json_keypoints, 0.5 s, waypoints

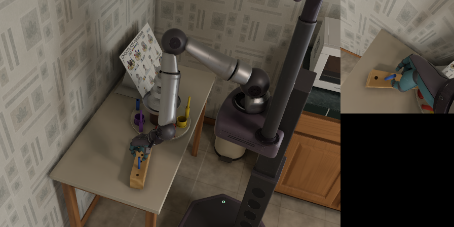R 426 256 156, 0 0 -100, 100 -1 0, 17, tips 15 24 124, 15 70 125, 6 43 74, -10 40 66, -21 40 59. Base. Camera -116 1192 1398, 30 -68 -67, -89 -46 7
{"arm": {"points": [425.2, 256.6, 275.5, 406.9, 256.4, 155.4, 444.4, 256.2, 155.6], "thumb": [15.0, 24.0, 124.1], "index": [15.5, 69.5, 125.2], "middle": [6.5, 43.3, 74.1], "ring": [-9.6, 40.1, 66.0], "little": [-21.4, 39.5, 59.1]}, "base": [0.0, 0.0, 0.000]}

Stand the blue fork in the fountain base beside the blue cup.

{"arm": {"points": [425.3, 257.0, 260.2, 407.0, 256.7, 140.2, 444.0, 256.6, 140.2], "thumb": [15.0, 26.4, 124.1], "index": [15.4, 67.6, 125.2], "middle": [6.4, 43.2, 74.2], "ring": [-9.7, 40.0, 66.0], "little": [-21.2, 39.5, 58.5]}}
